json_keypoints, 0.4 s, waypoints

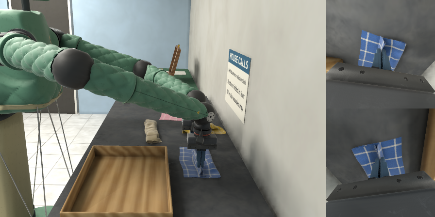R 872 -416 887, 0 0 -100, -100 0 0, 2. L 864 -220 887, 0 0 -100, 100 1 0, 2. Base. Camera 720 -1458 1431, 0 96 -29, 100 0 2
{"right": {"points": [872.3, -415.8, 1006.6, 883.6, -416.3, 886.6, 861.2, -416.4, 886.6]}, "left": {"points": [864.1, -220.1, 1007.1, 875.3, -219.9, 887.1, 853.0, -220.1, 887.1]}, "base": [0.0, 0.0, 0.000]}

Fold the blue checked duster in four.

{"right": {"points": [866.2, -416.2, 986.0, 876.3, -415.9, 866.0, 856.1, -416.0, 866.0]}, "left": {"points": [857.5, -221.1, 986.0, 867.5, -221.0, 866.0, 847.0, -221.1, 866.0]}, "base": [0.0, 0.1, 0.000]}
